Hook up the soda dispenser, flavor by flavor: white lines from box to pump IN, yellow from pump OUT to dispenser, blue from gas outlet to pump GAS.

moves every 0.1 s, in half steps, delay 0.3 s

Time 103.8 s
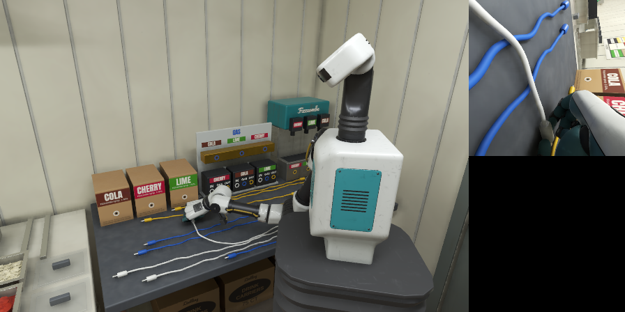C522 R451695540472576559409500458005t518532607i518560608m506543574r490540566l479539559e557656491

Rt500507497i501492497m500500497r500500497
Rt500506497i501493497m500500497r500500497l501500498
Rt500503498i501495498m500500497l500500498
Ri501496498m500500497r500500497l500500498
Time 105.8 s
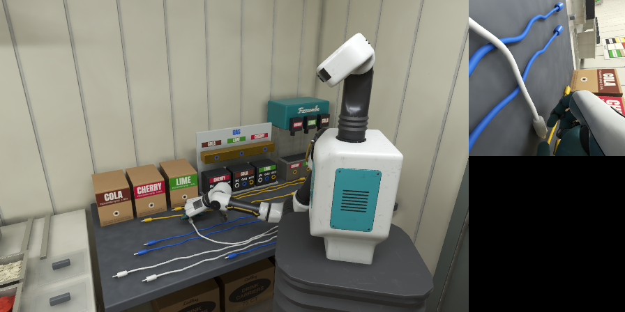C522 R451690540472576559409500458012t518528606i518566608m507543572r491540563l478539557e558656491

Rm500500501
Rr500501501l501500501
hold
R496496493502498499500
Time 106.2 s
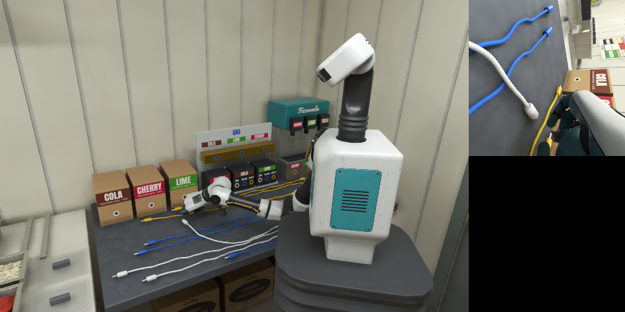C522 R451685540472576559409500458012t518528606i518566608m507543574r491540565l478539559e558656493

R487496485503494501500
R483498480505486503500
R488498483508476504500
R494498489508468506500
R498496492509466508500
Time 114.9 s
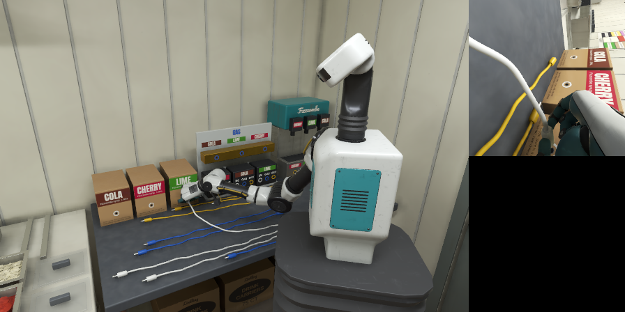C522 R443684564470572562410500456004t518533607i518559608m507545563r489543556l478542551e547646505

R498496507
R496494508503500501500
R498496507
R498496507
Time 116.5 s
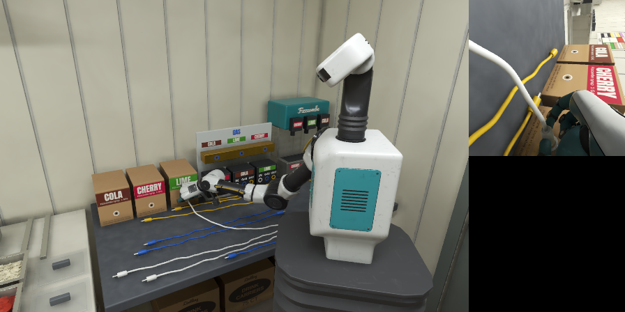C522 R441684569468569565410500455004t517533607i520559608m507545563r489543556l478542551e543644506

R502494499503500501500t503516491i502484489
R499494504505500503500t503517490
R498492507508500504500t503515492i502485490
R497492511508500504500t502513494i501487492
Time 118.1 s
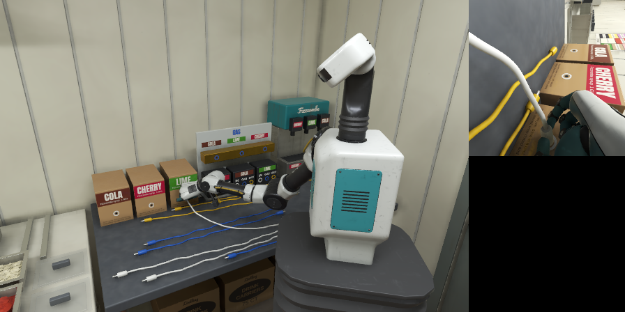C522 R440684571466565568411500455004t520533606i519559607m507545563r489543556l478542551e542643506

hold
hold
R501494502
R503494497t499513494i501487493
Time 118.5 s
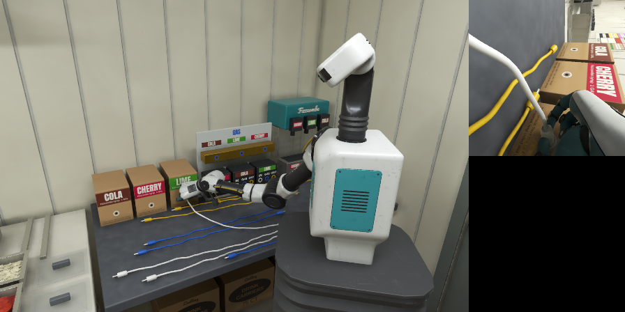C522 R440684572466565568411500455004t520533606i519559607m507545563r489543556l478542551e541643506

Rt499504498i500495498
Rt501499500i501501500
Rt501496501i501503500
Rt500494501i500505499
Rt500495501i500504500
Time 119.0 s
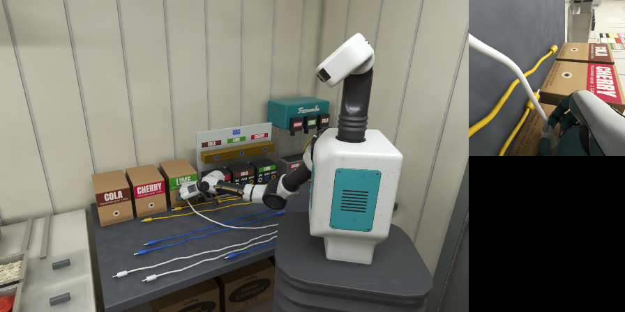C522 R440684571466565568411500455004t519533606i518559608m507545563r489543556l478542551e542643506

Rt500499499i500503500m500500501r500500501
Rt499500499i500502500m500499505r500499502l500499501
R503494495t498501499i499501500m500499506r500498506l501498505
R503484491m500500506r500499504l500498504
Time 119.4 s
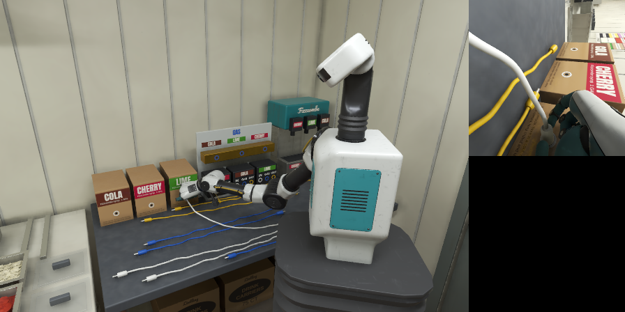C522 R440684572466565568410500455012t520528607i519564607m507545563r489543556l478542551e542643506

R506470486m500500506r500498506l501498506
R510454480m499500505r500499505
R512446477l501500504
R509450482m500500502l501500502
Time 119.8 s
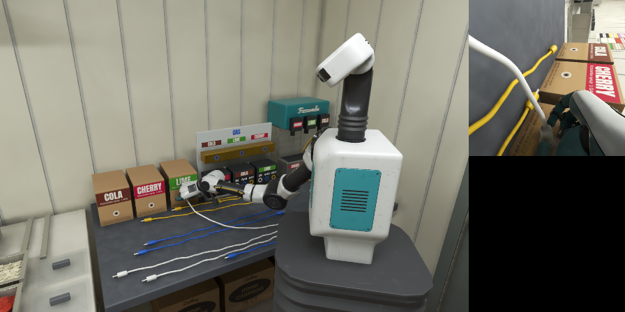C522 R440683571466565568411500455012t518528606i518565607m507544569r490541560l478540554e543644506

R505462490r500500501
R503476495
hold
hold
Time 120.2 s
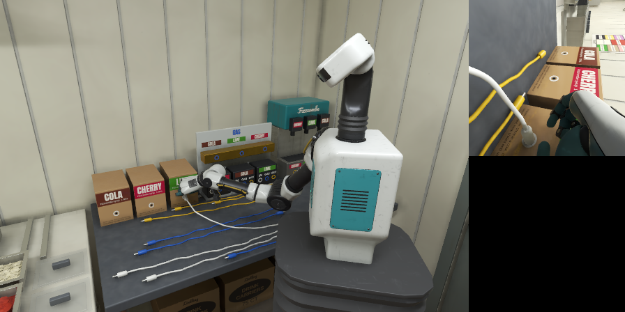C522 R442674568466565568411500455012t518528606i518565607m506544573r490540565l479539559e547645506

hold
B499499500
B496497500
B491493500
B487490500
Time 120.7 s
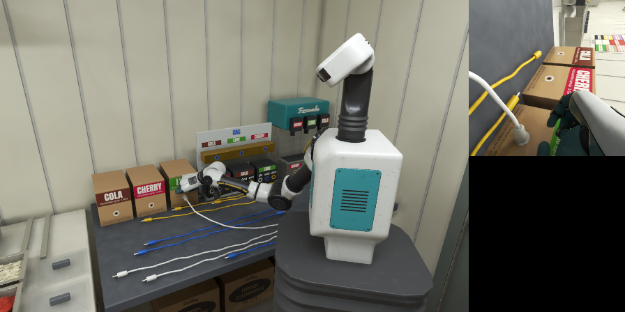C522 R442672567466565568410500455012t518528606i518565607m507544574r490540566l479539559e547645507

B482486500
B478483500
B474480500
B471477500
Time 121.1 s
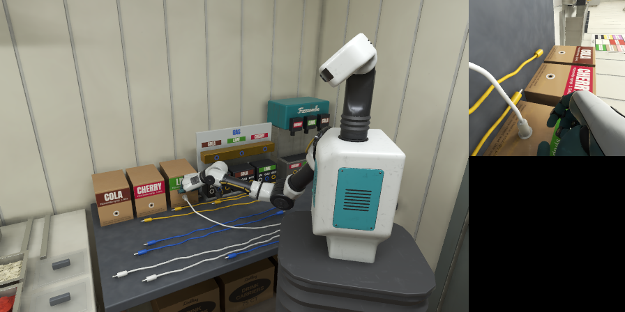C522 R445672569466565568410500455012t518528606i518565607m507544574r490540566l479539559e551645509

B469475501
B466473501
B464472500
B462471500
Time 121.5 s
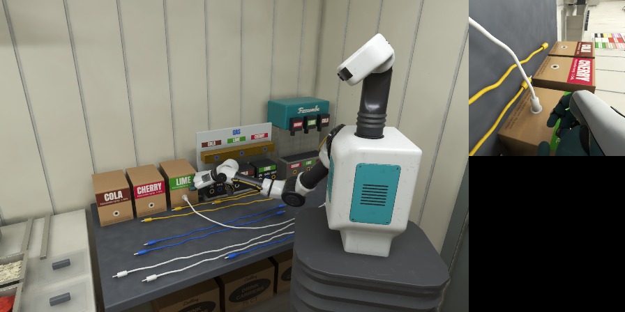C522 R458672575466565568410500455012t518528606i518565607m507544574r490540566l479539559e564645515

B461469500
B461469500
R499498498502500499500 B460469500
B461470500
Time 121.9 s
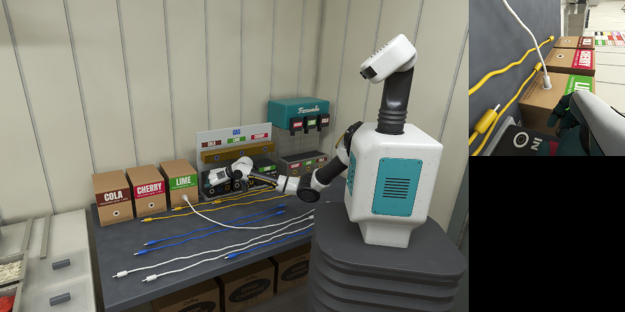C522 R475672584466565568411500455012t518528606i518565607m507544574r490540566l479539559e581645524

B463471500
B465473500
B467474501
B470476501
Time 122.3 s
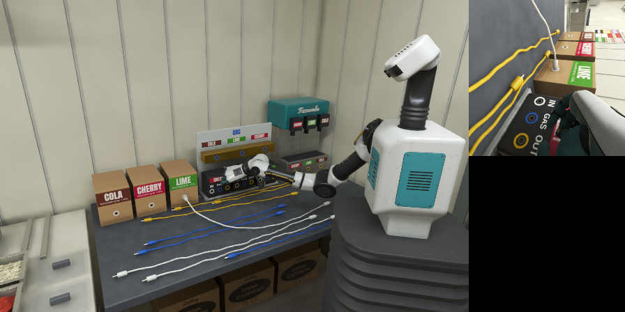C522 R495672594466565568411501455012t518528606i518565607m507544574r490540566l479539559e600645533

B473479500
B477482500
B481485500
B485488500
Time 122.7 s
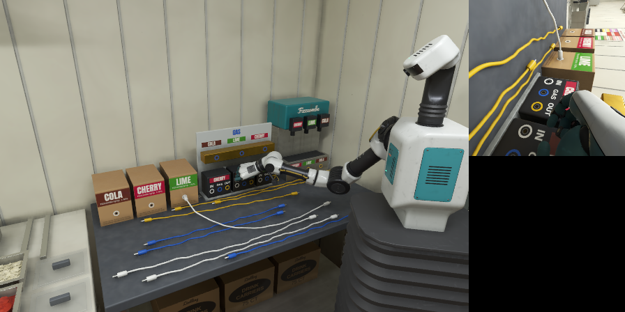C522 R511672602466565568411500455012t518528606i518565607m507544574r490540566l479539559e616645541

B489492500
B494495500
hold
hold
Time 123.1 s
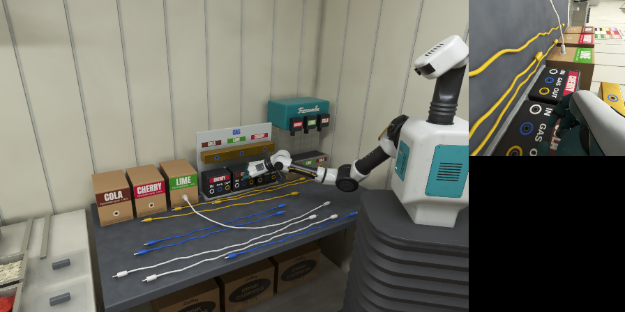C522 R521672607466565568411500455012t518528606i518565607m507544574r490540566l479539559e626645546

hold
hold
hold
hold
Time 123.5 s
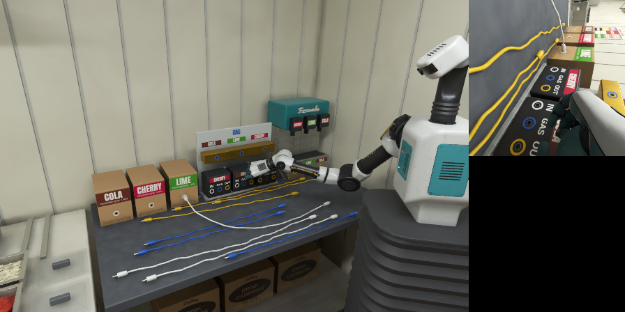C522 R522672608466565568411501455012t518528606i518565607m507544574r490540566l479539559e628645547

hold
hold
R525496488500506500500
R552496479500514500500
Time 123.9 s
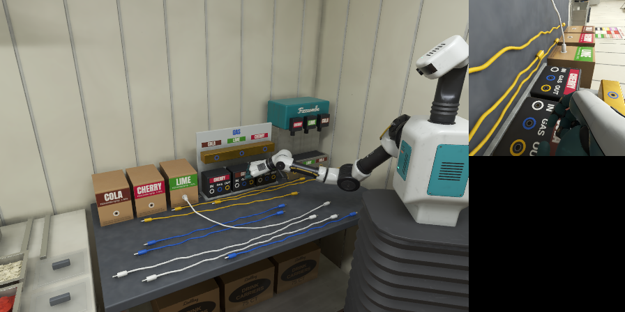C522 R522672608466565568411501455012t518528606i518565607m507544574r490540566l479539559e628645547

R583498470500526500500
R596496465500534500500
R599498462498540501500
R593498464498542501500
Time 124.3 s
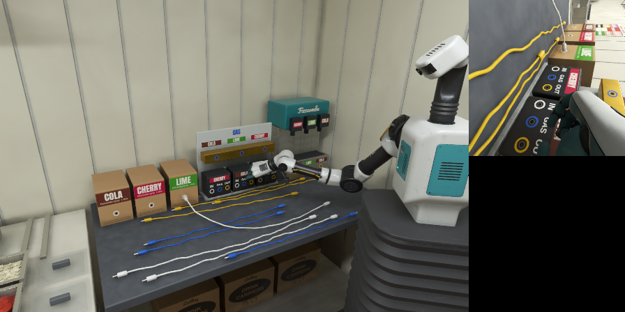C522 R527672606469565569409501459012t518528606i518565607m507544574r490540566l479539559e633647547

R586498466498542501500
R579496471500542500500
R577496471500544500500
R575498472500544500500
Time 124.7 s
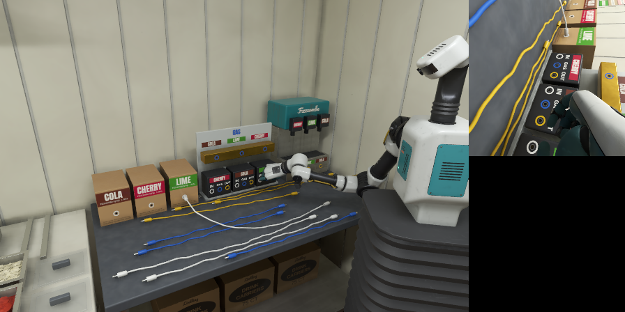C522 R546672600487566574402500483012t518528606i518565607m507544574r490540566l479539559e649653543

R571498473500542500500
R571498473499542498500
R574498474497544499500
R572498475497544499500
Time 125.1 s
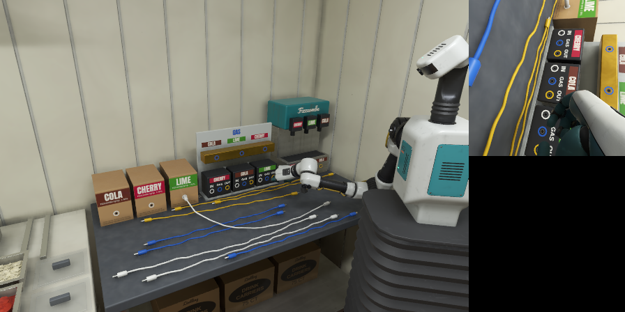C522 R563672594507566575401499511012t518528606i518565607m507544574r490540566l479539559e657656536

R574498474497542499500
R573498473499542498500
R579498473499542498500
R581500472499544498500
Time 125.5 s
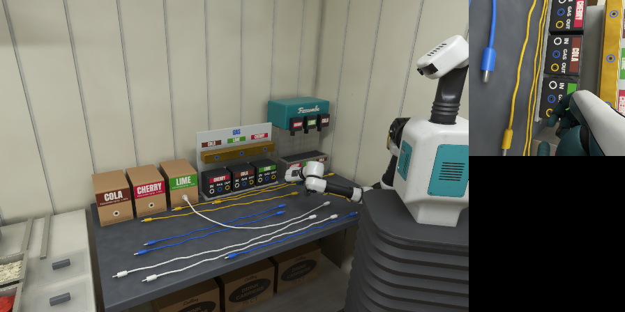C522 R578672589528568568408499539012t518528606i518565607m507544574r490540566l479539559e660659529

R589504470497544499500
R591510469498542501500
R593528468497538499500
R584544473499534498500
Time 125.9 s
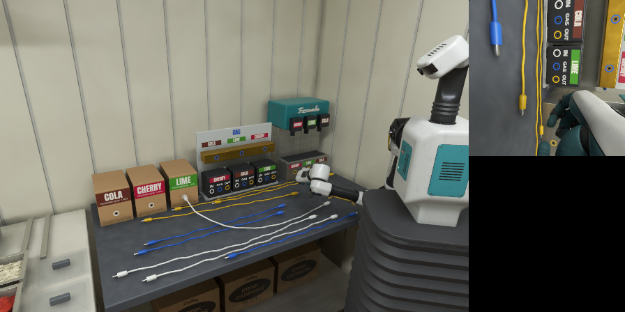C522 R594672584545568558422499563012t518528606i518565607m507544574r490540566l479539559e664660524

R557554480499524498500
R526550490499512498500
R505530496
R499512498
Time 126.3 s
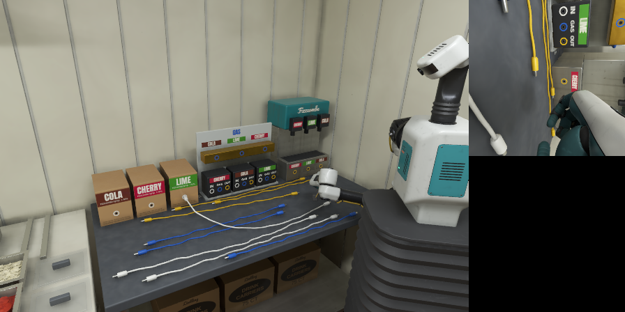C522 R612677578558569543441499581012t518528606i518565607m507544574r490540566l479539559e674659520

hold
hold
hold
hold
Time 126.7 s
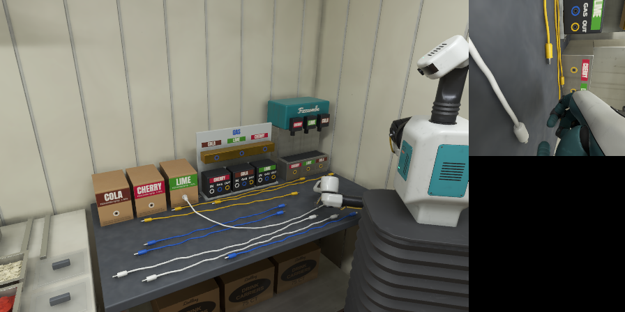C522 R616684577561569540445500584012t518528606i518565607m507544574r490540566l479539559e676659518

hold
R496498499
hold
R496498499
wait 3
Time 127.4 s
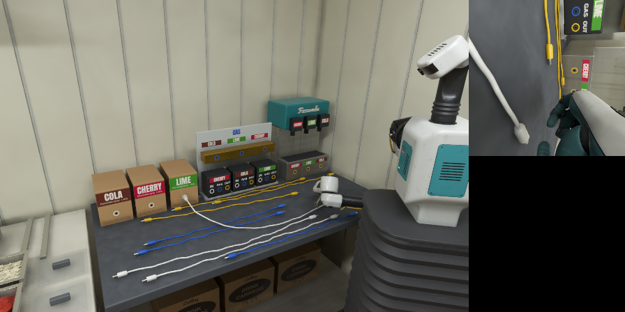C522 R615685577561569540445500584012t518528606i518565607m507544574r490540566l479539559e676659518

R503508495
R504520492500498500500
R505536490500494500500
R506542492500494500500
R505538494
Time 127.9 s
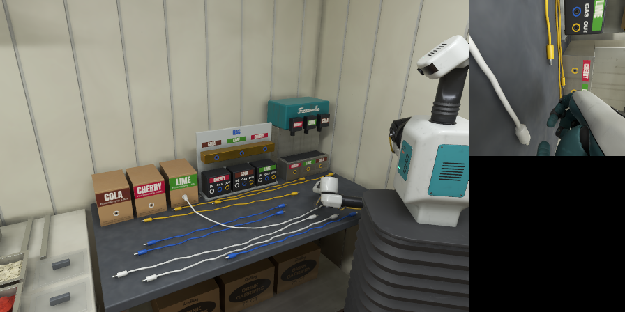C522 R616686577561569540445500584012t518528606i518565607m507544574r490540566l479539559e676659518

R501526496
R499514496
hold
hold
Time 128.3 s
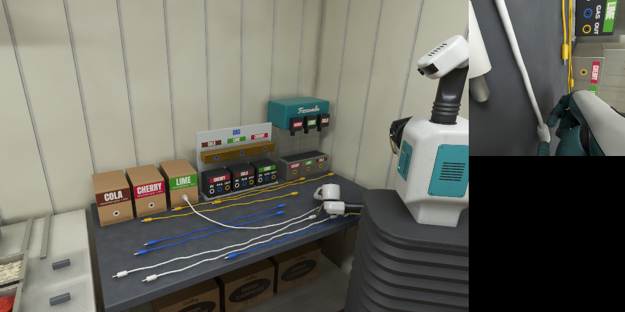C522 R617693576559569542443500582012t518528606i518565607m507544574r490540566l479539559e678659515

R498496501t500505500i500495500
hold
hold
Ri501495500
Rt500498500i500499500
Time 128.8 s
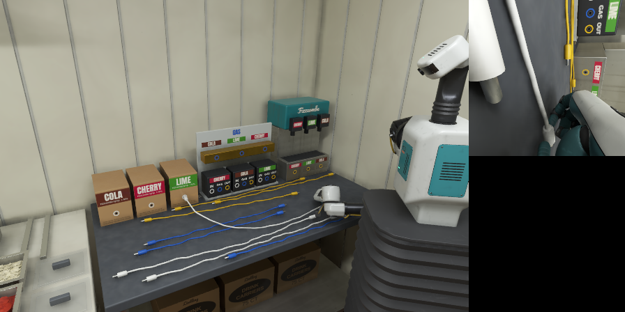C522 R617695575559569541443500582011t517529606i518565607m507544574r490540566l479539559e678659514

Rt500501499i500497498m500500499r500500499l500500499
Rt501505497i501495496m500500497r500500497l500500497
R497484497t501510495i502491495
R491462492t501507497i501493497m500500497r500500497l501501497
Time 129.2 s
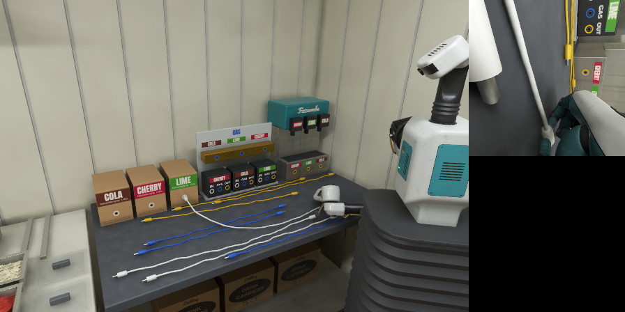C522 R616694576559569542443500582005t517532606i518560608m507544574r490540566l479539559e678659514

R479434494500492500500m500500497r500500497l501501498
R463414497500482500500m500500497l501501498
R448416508498472501500m500500497r500500497l500500498
R435438519498464501500m500500497l500500498
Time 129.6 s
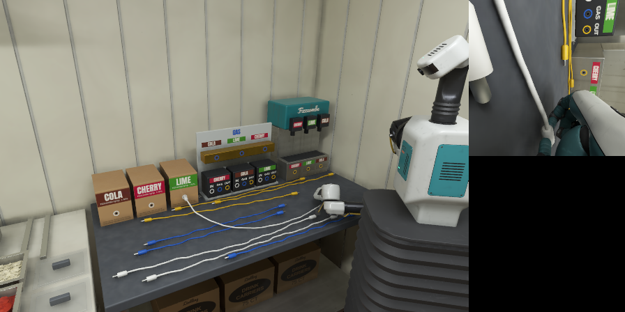C522 R616692575559569542443500582004t518533605i518560607m507544571r490540563l479539556e678659514

R429462529498460501500m500500497r500501497l500500498
R430478531498460501500t501508496i502491496m500500497l500501498
R431488528496460501500t500510496i502489495m500500497r500501498
R434492525496460501500t501511494i503488493m500501498r500501498l500501499
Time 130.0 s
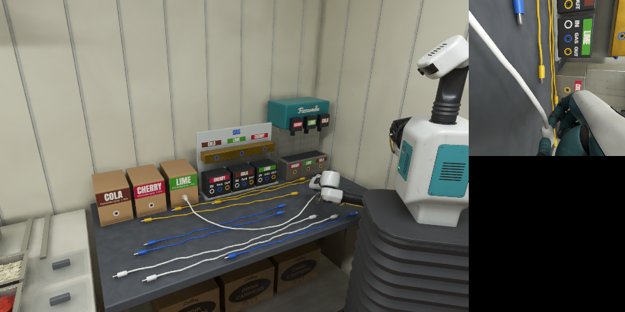C522 R607677577551570550429501571004t518533606i518560607m507544567r490540560l479540554e674660518

R437494526496460501500t501513493i503486492m500501498l500501499
R441496525497460503500t501515492i502485491r500501499
R441498525497460503500i501484490r500502499
R443498524496460501500t502515491
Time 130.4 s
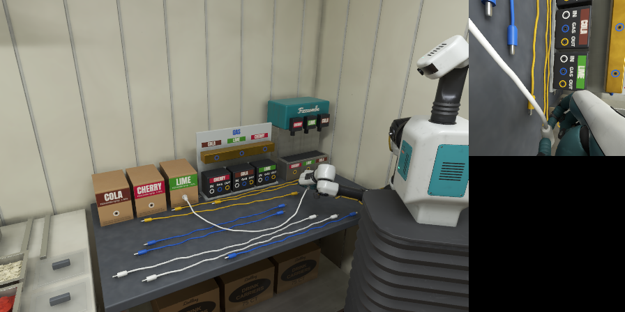C522 R593675583536571561413502549004t518533606i519560608m507544564r490541557l478541552e671658527

R443496526498460501500t502515492
R443496526497460503500
R441496527497460503500
R440496528496460501500
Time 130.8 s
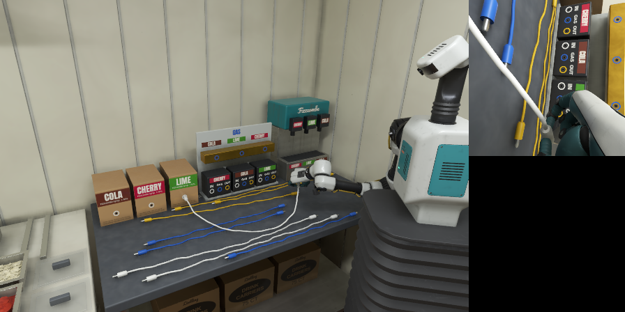C522 R580675589518572567403502524004t517533606i520559608m507545563r490543556l478542551e671654538

R438496528496460501500
R432498530496458501500
R429500533496460501500
R425502536496460501500
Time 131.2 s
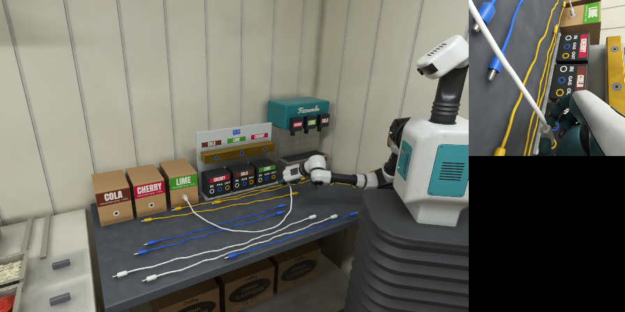C522 R568674595499574568400502497004t517533606i520559608m507545563r490543556l478542551e669648549

R428506538497464503500
R433518540497468503500
R449528537499476503500
R466532532498486501500
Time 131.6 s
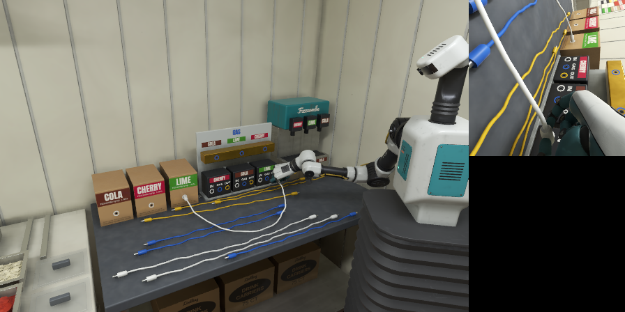C522 R554675601481575563405502470004t517533606i520559608m507545563r490543556l478542551e660644556

R484526522500494500500
Rt503515492
Rt503514493i501486491
Rt502509496i500490494
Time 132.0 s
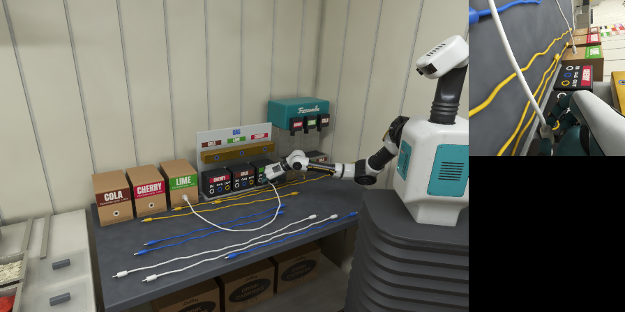C522 R542680609470576558411500454004t517533606i520559608m507545563r490543556l478542551e648643557

Rt502506497i499493495
hold
Ri501493496
hold
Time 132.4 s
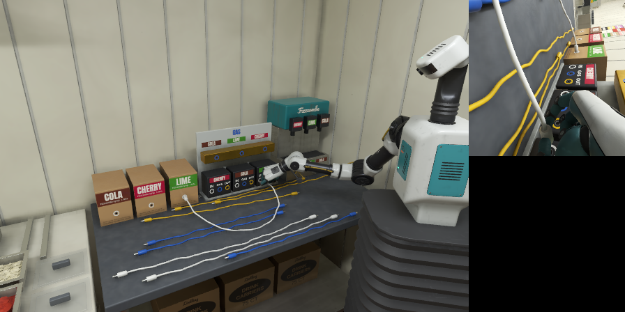C522 R542682611470576558411500454004t518533606i521559608m507545563r490543556l478542551e646643557

R503496497
hold
hold
hold
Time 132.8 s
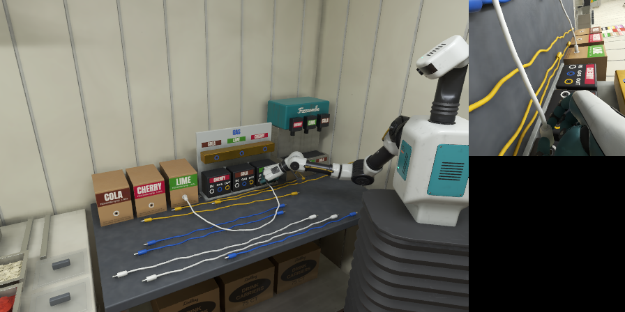C522 R542682611470576558411500454004t520533606i518559608m507545563r490543556l478542551e646643557

hold
hold
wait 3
R500498500
R499498503t499506497
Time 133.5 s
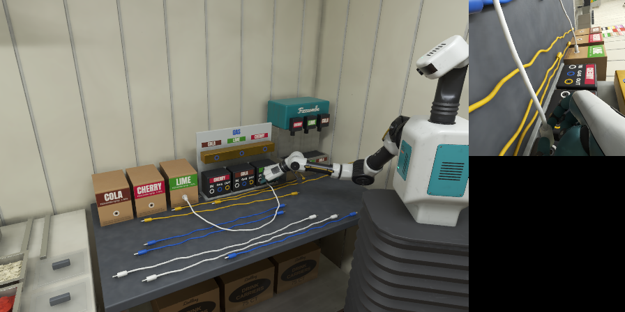C522 R542682610470576558411500454004t520533606i518559608m507545563r490543556l478542551e647643557

R495498506501498502500
R495498506
R496498508503498501500
R496498508503498501500
R495500506
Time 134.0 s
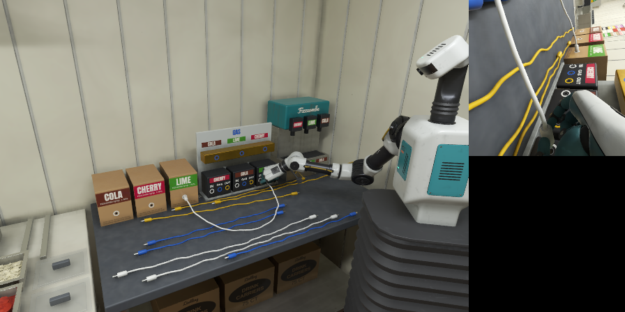C522 R541683611469576558412500453004t519533606i518559608m507545563r490543556l478542551e646643557

R495500506502498499500
R495500506502498499500
R496498508503496501500
R496498508
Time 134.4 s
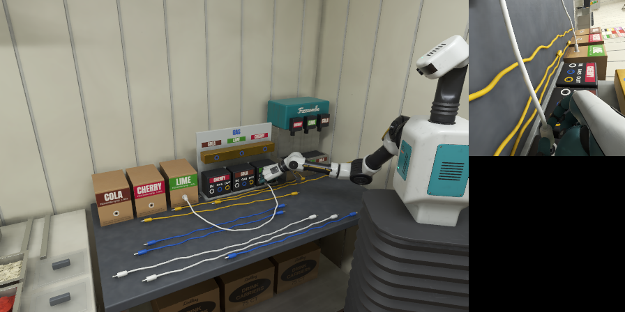C522 R540683613468575558412499452004t519533606i518559608m507545563r490543556l478542551e644642558

R498498507
R495496506
R497496505
R495496506
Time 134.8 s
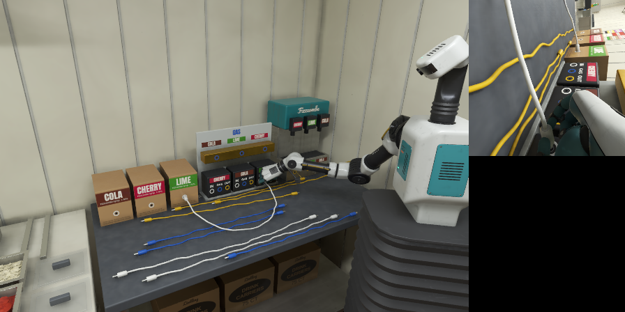C522 R539684615467574559413500450004t519533606i518559608m507545563r490543556l478542551e643642558

R498498507
R498498507
R499496509t499507497i501492496
R497494509t500509496i502490495
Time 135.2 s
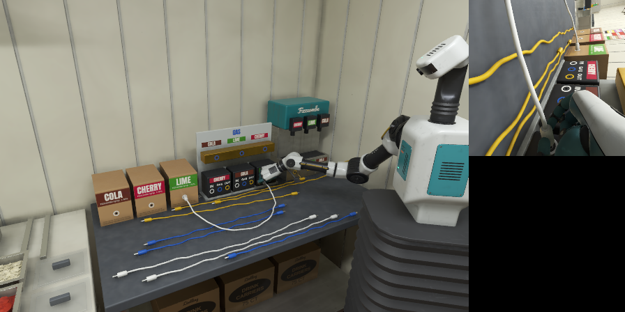C522 R538684617466574559413500450004t519533606i518559608m507545563r490543556l478542551e641641558

R497494511t499510495i502488494
R501496497t500512494i503487493
R505496494t500513493i503486492
Rt501514493i503485491
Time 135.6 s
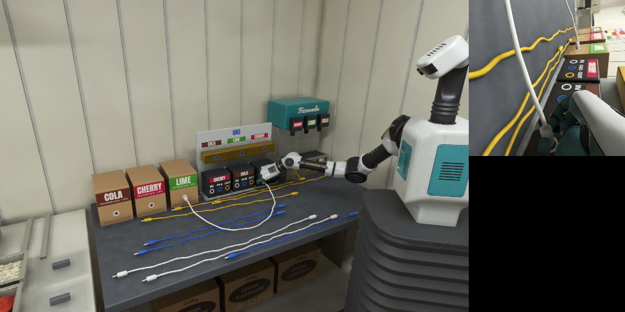C522 R538684618466574558413500450004t519533606i518560608m507545563r490543556l478542551e639640558

hold
hold
hold
Rt502513493i503487492
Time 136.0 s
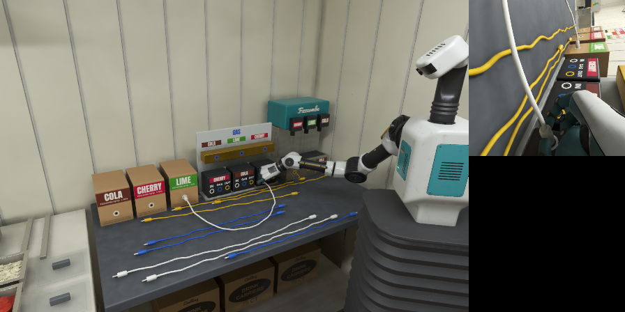C522 R538684618466574559413500450004t517533606i520559608m507545563r490543556l478542551e639640558

R503496497t501508496i502491495
R502496499503500501500
R501496502508500504500
R498496507513502508500
